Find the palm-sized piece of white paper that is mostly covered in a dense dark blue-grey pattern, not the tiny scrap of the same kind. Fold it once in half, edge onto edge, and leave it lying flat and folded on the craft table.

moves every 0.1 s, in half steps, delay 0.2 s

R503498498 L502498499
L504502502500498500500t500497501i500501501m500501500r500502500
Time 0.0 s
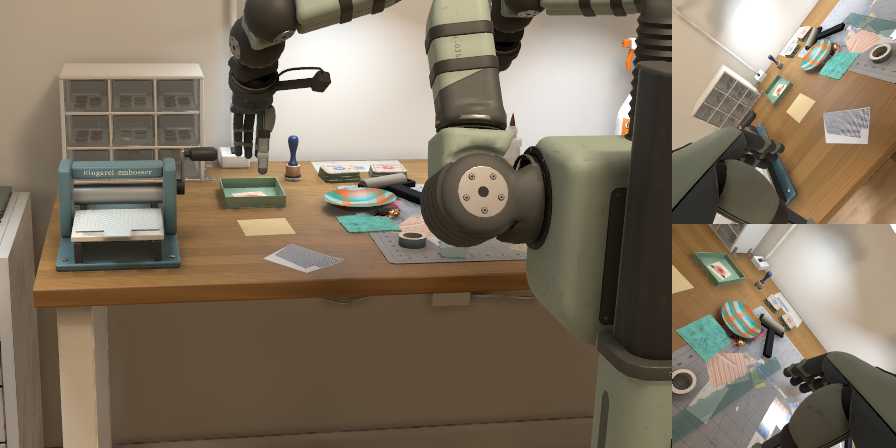C516 R554579680500600500482500598080t513490603i518589604m503590605r489590602e617525620 L473587627500600500518500402081t513510603i518411604m503410605r489410602e534517598

L505506506500496500500t500493502i500504501m500502500r500503500
L508514514500490500500t500498501i500502501m500503500
L513522523500484500500t500493502i500503501m500503500r500503500
L516530533501480502500t500501500i500498499m500501500r500501500
L519538541501476502500t500498500m500501500r500503500
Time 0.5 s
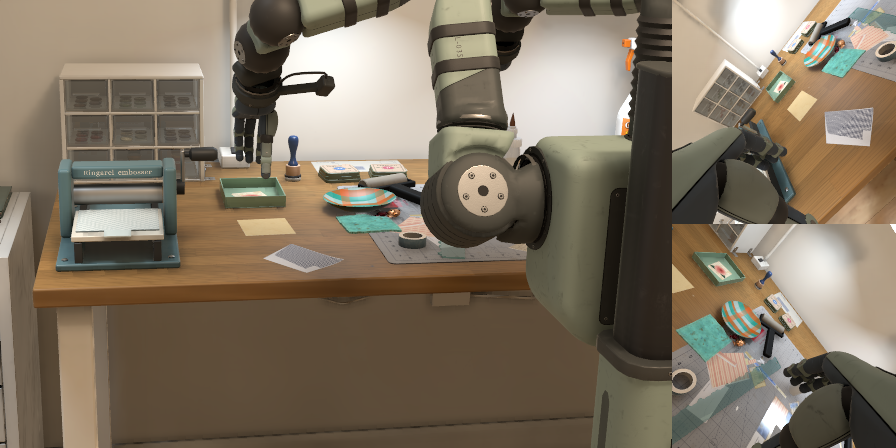C516 R554579680500600500482500598080t513490603i518589604m503590605r489590602e617524620 L474589630500600500524500403079t513506605i518416606m503413605r490413602e535517600

R502500499 L521544547500472500500t500491502i500503501m500503501
L522548551500468500500t500499500i500499499m500503500
L517536538500476500500t500497501i500499500e535524529
L509514515t500488501i500505501m500505500e506490485
Lt500504499i500495499m500500499e487466454
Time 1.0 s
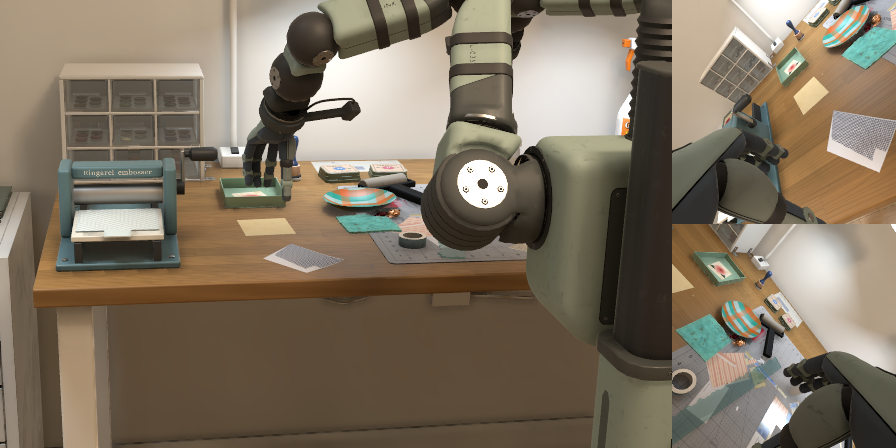C516 R554579680500600500482500598080t513490603i518589604m503590605r489590602e617525620 L479601642500600499547500412070t513500606i517419607m503416606r490416602e546525612

L501496494501500502500t500506499i500496499m500499500e480462445
Lt500499500i500499500m500501500e477466444
Lt500504498i500498499m500499500e473470445
L507506509500494500500t500502499i500501499m500501500r500502500e480482465
L515528532500482500500i500500499e507508515
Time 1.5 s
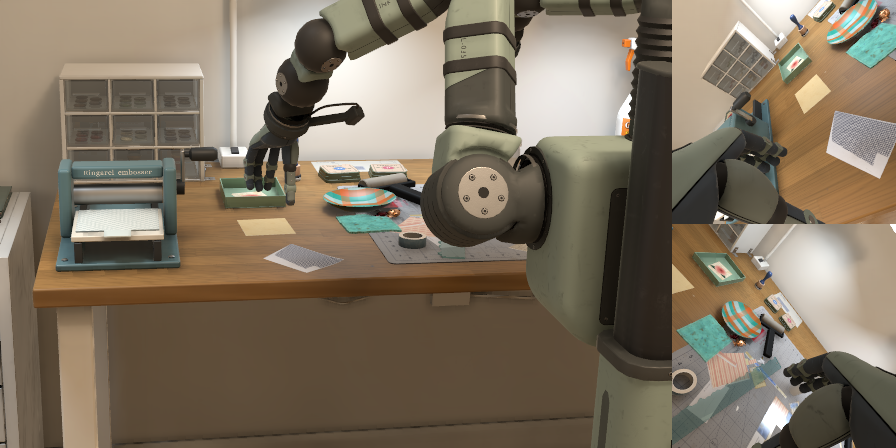C516 R554579680500600500482500598080t513490603i518589604m503590605r489590602e617525620 L479602643500600500549500413069t513499606i517417606m503418605r490416602e544518601

L521546550500472500500t500500499i500499499m500502500r500503500e529530556
L524552557501468502500i500497498e537538567
L523550553501468502500t500498500i500497498m500503500r500502500e526534553
L521544547500470500500t500498500i500494498m500501500r500502500e508526537
L519540541502472499500t500489501i500498500m500503500r500503500e498522530
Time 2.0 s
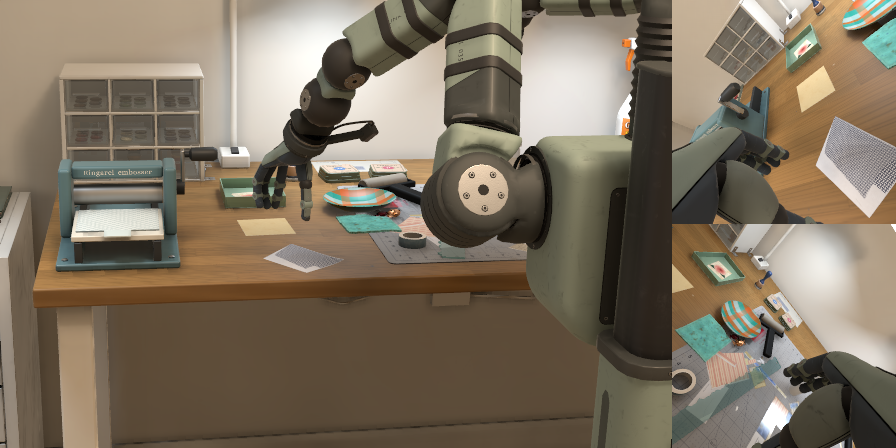C516 R554579680500600500482500598080t513490603i518589604m503590605r489590602e617525620 L483612654499600500567500425069t513501604i517421607m503420605r490419602e546521606

L517534535503476500500t500498500i501494498e494518525
L515526529501482502500t500499500i501499499m500503500r500503500e492516522
L510518520500488500500i500504499m500502500e492512516
L506510511500494500500i500503499e493508511
Li500503500e495504504
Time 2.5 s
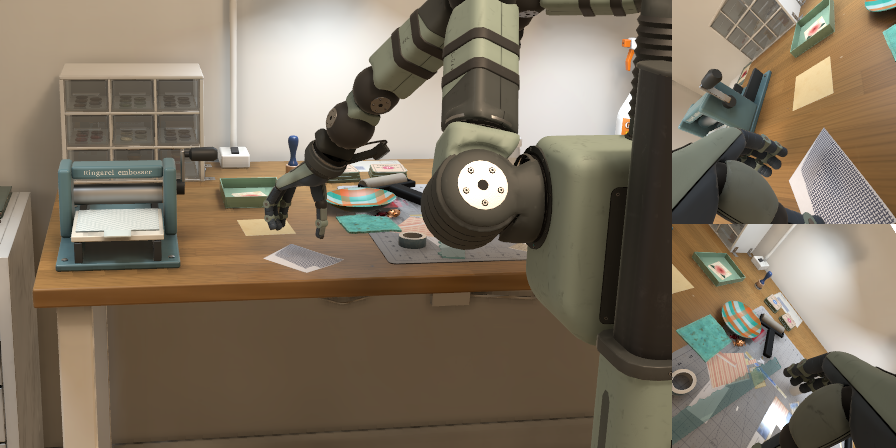C516 R554579680500600500482500598080t513490603i518589604m503590605r489590602e617524620 L487622665499600501581501442063t513497605i518418606m504423605r490423602e547526613

L502498499t500499500i500499500m500501500
Lt500494500i500503501m500503500
Lt500501500i500502500m500501500
Lt500499500i500501500
Lt500503499i500501499m500499500
L503496498t500502500m500499500
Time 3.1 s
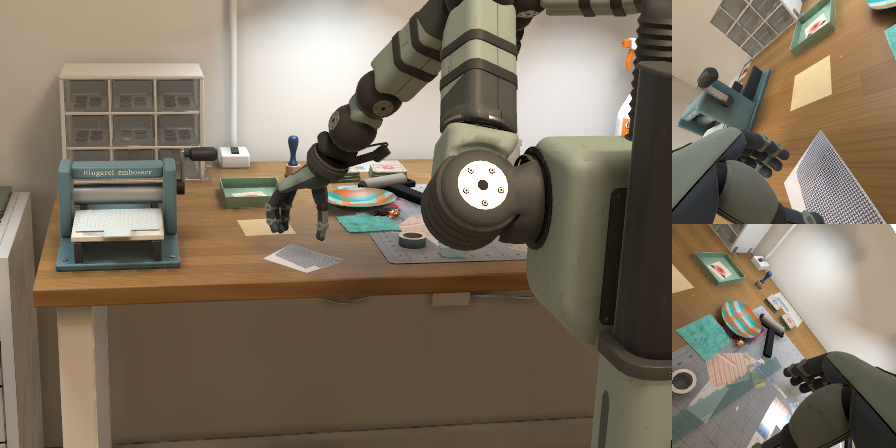C516 R554579680500600500482500598080t513490603i518589604m503590605r489590602e617525620 L487623666499600500582501443058t513495605i518423606m504425605r490424602e546527614

Lt500502500i500501500
hold
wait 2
L502506499t500499500r500501500
L502514499t500495500i500503500m500502500e485504507
L502520499t500499500i500501500m500501500e476506508
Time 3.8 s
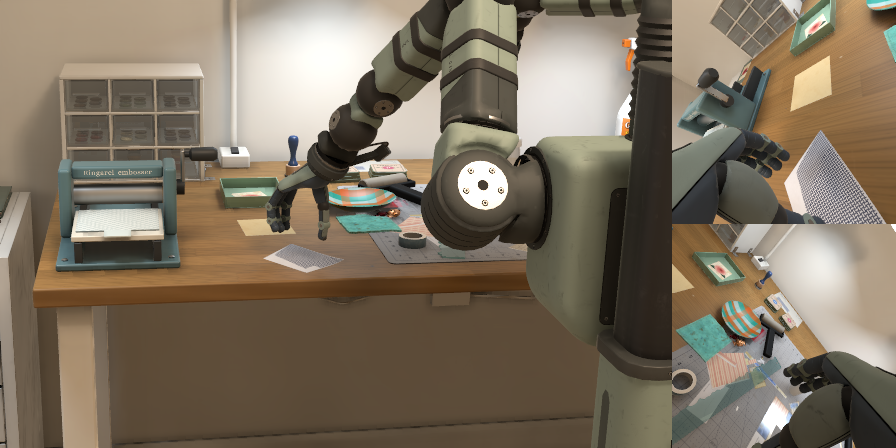C516 R554579680500600500482500598080t513490603i518589604m503590605r489590602e617525620 L488623666499600500582501443060t513497605i518424606m504425605r490424602e546527614

L502522499e479508512
L502520499t500502500m500499500
L502516499
L503512500
L502510499
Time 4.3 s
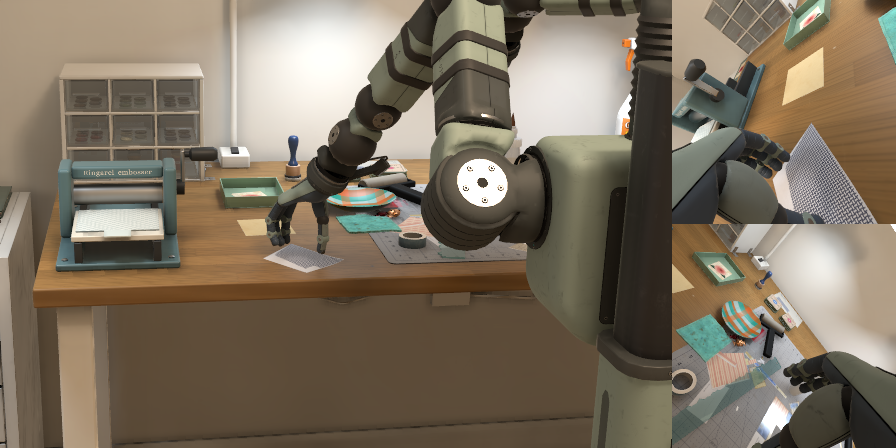C516 R554579680500600500482500598080t513490603i518589604m503590605r489590602e617524620 L487629666499600500582501443058t512496605i518426606m504425605r490425602e542528616

L502510499
L502508499
L502506499
L502506499
hold
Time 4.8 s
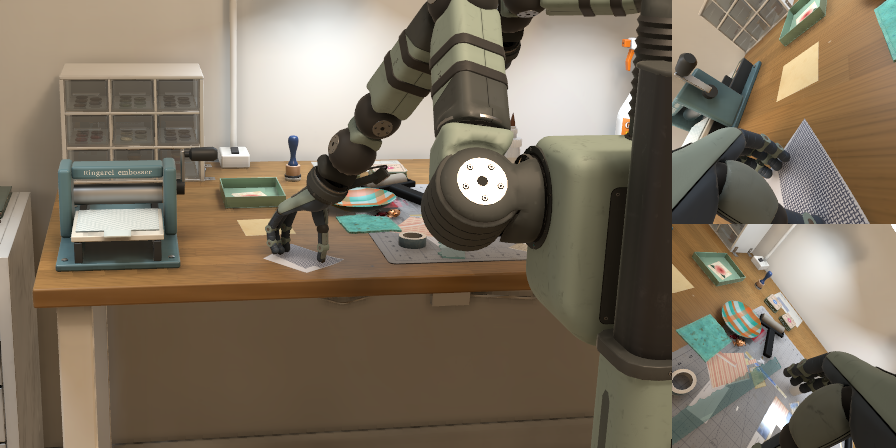C516 R554579680500600500482500598080t513490603i518589604m503590605r489590602e617524620 L487632666499600500582501443058t512496605i518426606m504425605r490425602e541530618

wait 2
L503506498t500497500i500502500m500502500r500503500
Lt500496500m500501500r500506500
Lt501491500i500504500m500503500
Lt501487500i500506500m500504500r500504500
L502502499t501487500i500506500m500505500
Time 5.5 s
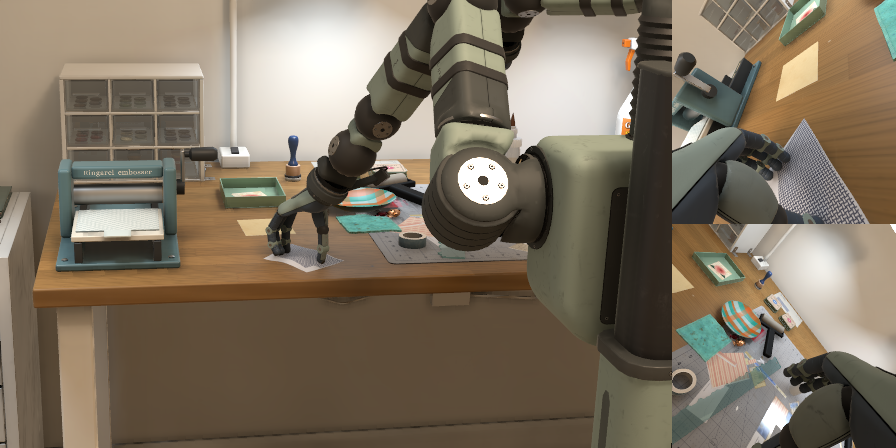C516 R554579680500600500482500598080t513490603i518589604m503590605r489590602e617524620 L487632666499600501582501443057t512496604i518427605m504426605r490429602e541531619

L502500499t501488499i500506500m500505500r500503500
L502498499t501489499i500506500m500506500r500505500
L502494499t500491499i500507499m500507500r500507500
L503490498t500492499i500507499m500507500r500507500
L500488497t500493499i500506499m500506500r500506500
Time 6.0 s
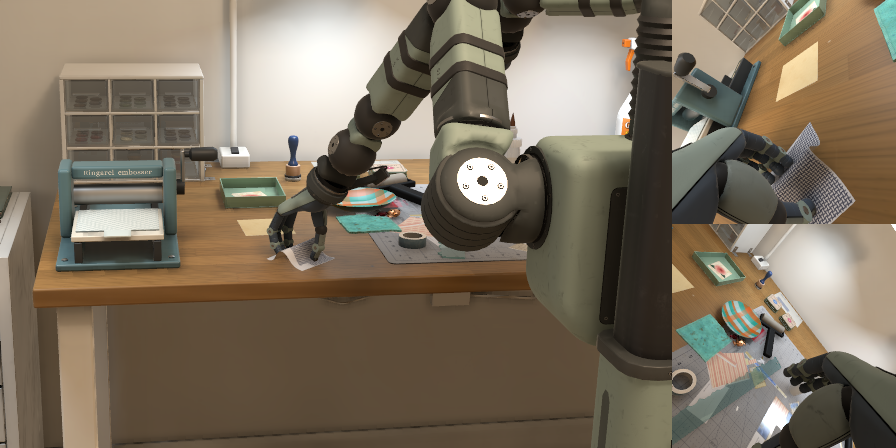C516 R554579680500600500482500598080t513490603i518589604m503590605r489590602e617525620 L487632666499600500582501443034t513481604i518435606m504433605r490435602e541530618

L502490499t500494499i500505500m500505500r500505500
L502490499t500495499i500505499m500505499r500505500
L502490499t500496499i500505499m500505499r500505500
L502490499t500496499i500504499r500504500
L502490499i500503500m500503500r500503500
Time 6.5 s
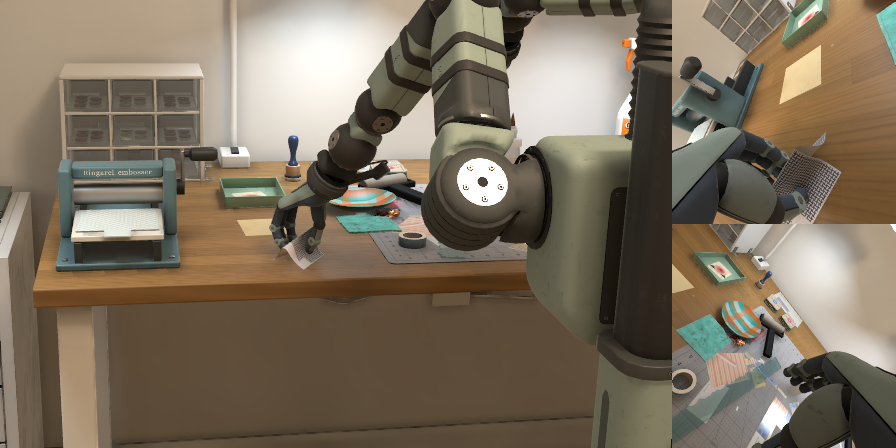C516 R554579680500600500482500598080t513490603i518589604m503590605r489590602e617524620 L487630666499600500582501443016t513472603i518444604m504442604r490444602e541529617

L502490499t500497500r500502500
L502490499i500502500m500502500r500502500
L502490499t500497500i500503500m500502500r500502500
L502490499i500503500m500503500r500503500
L502492499t500497499i500503500
